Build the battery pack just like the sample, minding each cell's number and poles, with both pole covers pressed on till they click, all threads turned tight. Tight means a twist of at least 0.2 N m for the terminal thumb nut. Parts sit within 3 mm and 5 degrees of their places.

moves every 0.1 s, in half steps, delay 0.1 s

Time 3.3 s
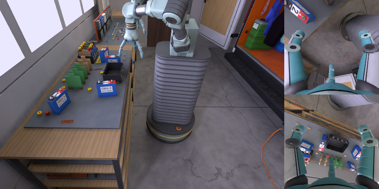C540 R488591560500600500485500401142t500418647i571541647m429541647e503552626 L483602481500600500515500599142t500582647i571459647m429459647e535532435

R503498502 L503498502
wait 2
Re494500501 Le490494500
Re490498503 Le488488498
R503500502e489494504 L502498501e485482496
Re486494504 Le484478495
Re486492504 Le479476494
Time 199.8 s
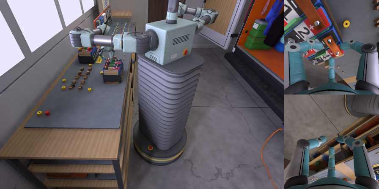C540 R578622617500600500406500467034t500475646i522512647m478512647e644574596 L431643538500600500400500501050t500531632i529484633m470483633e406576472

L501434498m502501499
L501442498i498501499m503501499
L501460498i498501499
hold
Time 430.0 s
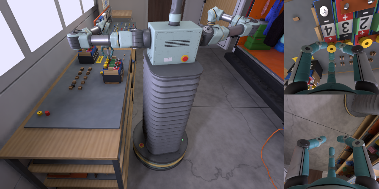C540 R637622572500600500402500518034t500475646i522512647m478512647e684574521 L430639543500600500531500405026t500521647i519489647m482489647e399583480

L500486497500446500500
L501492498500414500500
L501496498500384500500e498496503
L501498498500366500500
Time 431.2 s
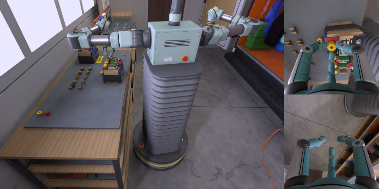C540 R637622572500600500402500518034t500475646i522512647m478512647e684574521 L430638543500600500582500558026t500521647i519489647m482489647e399583480

L500498497500350500500
L501498498500350500500
L501498498500352500500
L501498498502352501500
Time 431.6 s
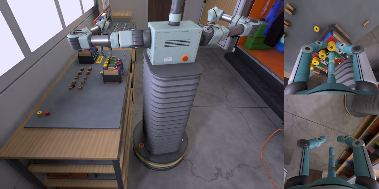C540 R637622572500600500402500518034t500475646i522512647m478512647e684574521 L430638543500600500514500599026t500521647i519489647m482489647e399584480

L500498497502352501500
L500502497500358500500
L500508497500370500500
L500512497500400500500
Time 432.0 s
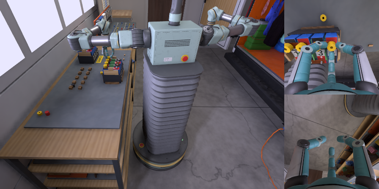C540 R637622572500600500402500518034t500475646i522512647m478512647e684574521 L430638543500600500440500580026t500521647i519489647m482489647e399585480

L501510498500438500500
hold
Li500498500
hold
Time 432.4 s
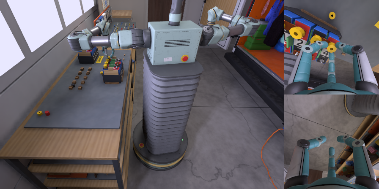C540 R637622572500600500402500518034t500475646i522512647m478512647e684574521 L430639543500600500416500554026t500521647i519492646m482489647e399586480

hold
Lt500496500m504503500
Lt500495500m505503500
Lt500495500
Lt500497498i495500498m505503497
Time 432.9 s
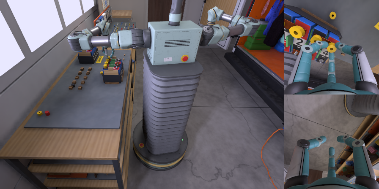C540 R637622572500600500402500518034t500475646i522512647m478512647e684574521 L430639543500600500416500554023t500518647i519492646m484490648e399586480

Lt500489494i485506493m515509491
L501500496t500482490i477511486m523514484
L500498497500506500500t500483491i478511488m522513486
L500498497500530500500t500487494i483508492m518511490
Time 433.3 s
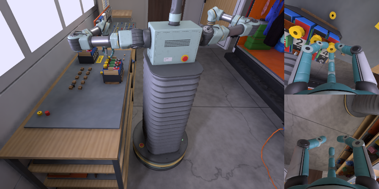C540 R637622572500600500402500518034t500475646i522512647m478512647e684574521 L430640543500600500416500554020t500517646i517493645m485491646e399586480

L500498497500558500500
L501498498500590500500
L501498498500614500500m519510489
L501498498500628500500
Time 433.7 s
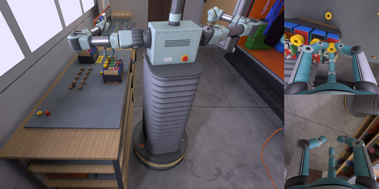C540 R637622572500600500402500518034t500475646i522512647m478512647e684574521 L430640543500600500443500582020t500517646i516492645m484491647e399585480

L501498498500634500500
L500498497500634500500
L500498497501634498500
L500498497501634498500
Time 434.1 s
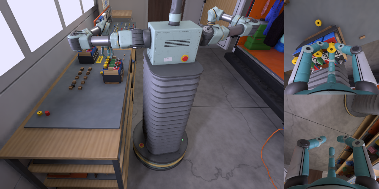C540 R637622572500600500402500518034t500475646i522512647m478512647e684574521 L430640543500600500521500598020t500517646i516492645m484491647e399585480

L500498497500636500500
L500498497502636501500
L500498497502636501500
L500498497500636500500
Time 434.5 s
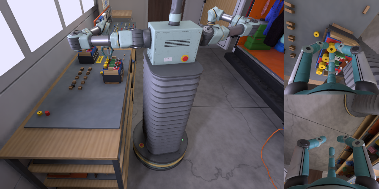C540 R637622572500600500402500518034t500475646i522512647m478512647e684574521 L430640543500600500576500566020t500518646i516492645m484491647e399584480

L500498497500636500500
L500498497500636500500
L500498497500632500500t500485492i483511490m522509487
L500498497500622500500t500487494i486510492m520508489
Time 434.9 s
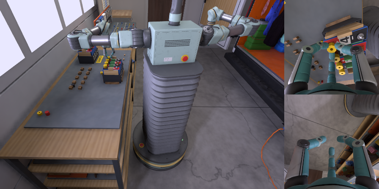C540 R637622572500600500402500518034t500475646i522512647m478512647e684574521 L430640543500600500600500498020t500518646i516492645m484492647e399584480

L500498497500606500500t500485492i484511490m523509487
L500498497500574500500t500483491i482513488m525510485
Lt500481490i480515486m528511483
Lm529510483
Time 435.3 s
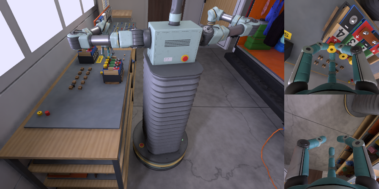C540 R637622572500600500402500518034t500475646i522512647m478512647e684574521 L430640543500600500588500453019t500517646i514491645m483493647e399584480

Li482516487m529509483
Lm529508483
hold
L498498496500510500500i483517487
